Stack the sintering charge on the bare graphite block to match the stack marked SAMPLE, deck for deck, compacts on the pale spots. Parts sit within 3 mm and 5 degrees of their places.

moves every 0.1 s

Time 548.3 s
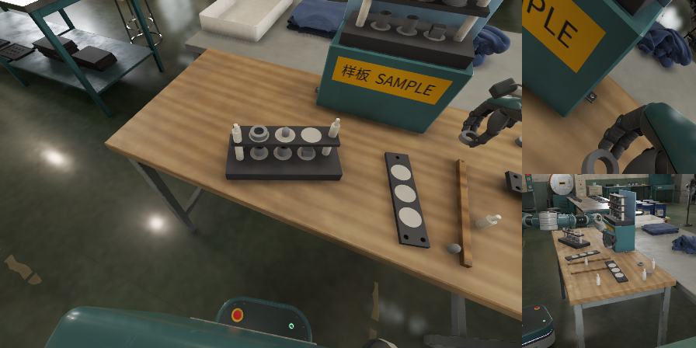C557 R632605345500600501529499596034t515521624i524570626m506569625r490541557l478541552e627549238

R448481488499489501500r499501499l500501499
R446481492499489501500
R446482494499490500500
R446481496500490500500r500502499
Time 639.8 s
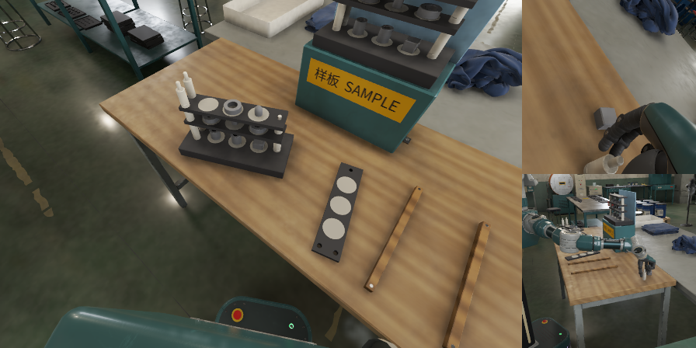C557 R688619278500600500517500598033t515523624i524571626m506571625r490540566l478539560e625562200

hold
hold
hold
R498499500t500504500i500494500m500495500
hold
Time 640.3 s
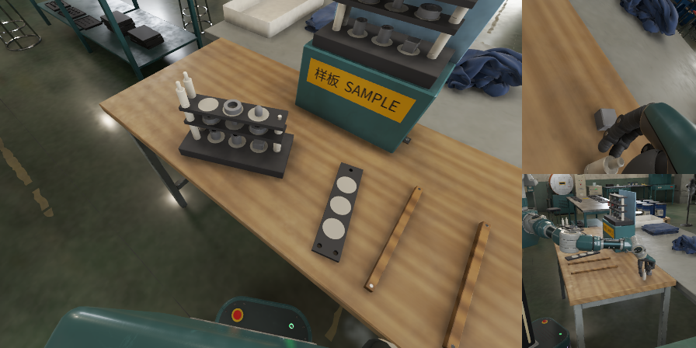C557 R688619278500600500517500598029t515524624i524568626m506568625r490540566l478539560e625562200

Rt500504500i500494500m500495500
Rt500504500i500494500m500495500
Ri500494500m500495500
Rt500504500i500494500m500495500
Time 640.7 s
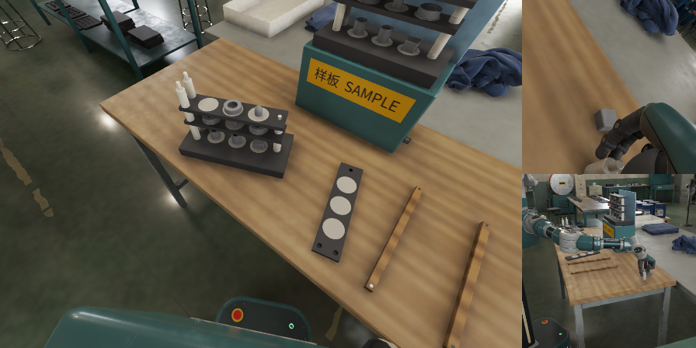C557 R688619278500600500517500598017t515529624i524560626m506562625r490540566l478539560e625562200

Rt500504500i500494500m500495500
Rt500504500i500494500m500499500
Rt500501499i500498499m500499499
Rt500506498i499497498m500496498r500500499l501500499
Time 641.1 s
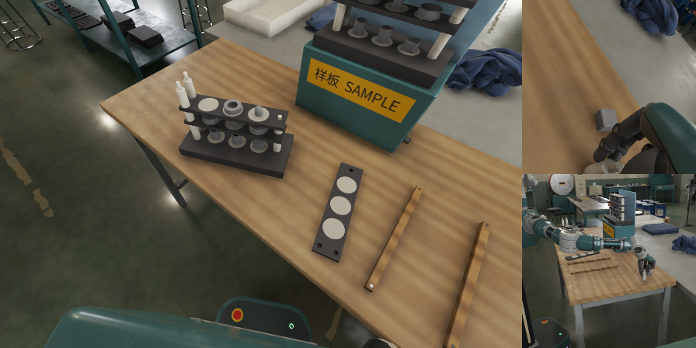C557 R688619278500600500517500598015t515529624i524557626m506561625r490540566l478539560e625561200

Rt501511497i498495498m500494498r500500497l501500497
hold
R498494499r500500497l501500497
R497485500i499495498r500500497l501501497
